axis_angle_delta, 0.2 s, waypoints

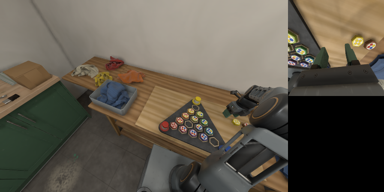R 494 -205 99, -1 1 -100, 41 -91 -1, 49. Base. Camera 12 194 635, 60 23 -76, 36 -93 0

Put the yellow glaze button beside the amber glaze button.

position: 1.3 -7.5 -3.5; rotation: -0.01 -0.01 1.00 12.7
base: 0.0 0.0 0.0
